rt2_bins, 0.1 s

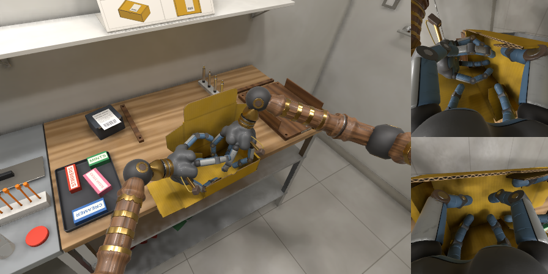R 719 -36 877, -1 35 -94, 70 68 24, 56, tips 0 -36 176, 41 0 179, 0 40 179, -36 1 177. L 713 37 937, 5 -92 -38, -73 22 -65, 130, tips 0 75 179, 74 0 179, 0 -74 179, -73 1 179. Base. Camera 263 338 1607, 60 -36 -72, -49 -87 3

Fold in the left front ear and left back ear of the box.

0 128 128 128 128 128 128 175 128 128 128 128 128 128 128 128 128 128 128 128 128 131 128 129 128 129 74 128 128 128 129 128 128 128 127 128 128 128 128 128 128 128
